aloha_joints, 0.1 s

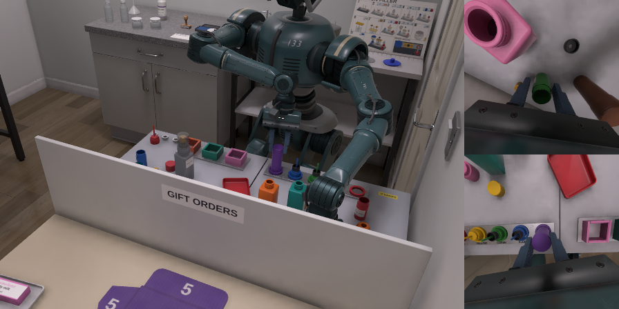R joints 97 -14 -97 94 -96 78 79, 313 175 96, 18 11 -98, 51 -86 0, 34. L joints 87 46 -100 40 -82 80 -145, 572 488 37, 0 0 -100, -65 76 0, 44. Torso joints 396. Base. Camera 1214 802 795, -61 -56 -56, -69 73 3
[1.512, 0.801, -1.753, 0.706, -1.424, 1.392, -2.537, 0.40, 1.695, -0.239, -1.694, 1.648, -1.669, 1.366, 1.375, 0.31, 0.396, 0.000, 0.000, 0.000]

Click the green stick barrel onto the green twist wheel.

[1.511, 0.792, -1.753, 0.689, -1.422, 1.401, -2.545, 0.21, 1.694, -0.240, -1.696, 1.647, -1.670, 1.365, 1.375, 0.22, 0.396, 0.000, 0.000, 0.000]
